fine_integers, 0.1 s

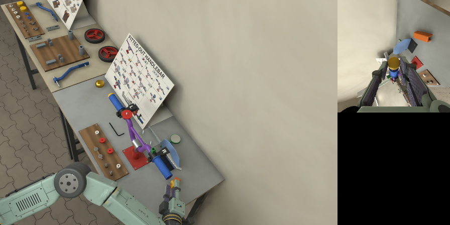R 860 -201 207, 60 72 -35, -50 0 -86, 30. Base. Camera 454 -502 1263, 44 45 -78, 82 -56 14
86033,-20053,20740,-16530,10067,-2045,3030,0,0,0

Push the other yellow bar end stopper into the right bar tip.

86053,-19801,20639,-16537,10059,-2008,0,19,-7,-1
